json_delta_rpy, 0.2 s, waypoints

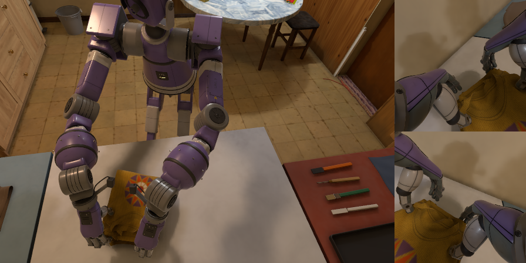R 678 -51 889, -24 14 -96, 96 15 -22, 63, tips 15 8 124, 21 86 125, 4 86 125, -12 86 121. L 688 72 890, -24 -14 -96, -97 13 22, 63, tips 15 -8 124, 21 -85 125, 4 -86 125, -13 -86 121. Base. Camera 880 218 1695, -62 -3 -79, -11 99 5

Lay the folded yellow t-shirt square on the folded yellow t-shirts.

{"right": {"position": {"x": 2.9, "y": 0.3, "z": 0.7}, "rotation": {"roll": 0.3, "pitch": -1.5, "yaw": -0.3}, "thumb": {"thumb_x": 0.1, "thumb_y": -0.1, "thumb_z": 0.1}, "index": {"index_x": -0.3, "index_y": -0.2, "index_z": -0.2}, "middle": {"middle_x": 0.0, "middle_y": -0.4, "middle_z": 0.0}, "ring": {"ring_x": 0.0, "ring_y": 0.4, "ring_z": 0.1}}, "left": {"position": {"x": 3.2, "y": -1.2, "z": 0.9}, "rotation": {"roll": 0.1, "pitch": -1.7, "yaw": 0.0}, "thumb": {"thumb_x": 0.1, "thumb_y": 0.1, "thumb_z": 0.0}, "index": {"index_x": -0.3, "index_y": -0.4, "index_z": -0.4}, "middle": {"middle_x": 0.0, "middle_y": -0.4, "middle_z": -0.1}, "ring": {"ring_x": 0.1, "ring_y": -0.5, "ring_z": -0.3}}, "base": {"forward": -0.1, "left": 0.1, "turn_left": 0.0}}
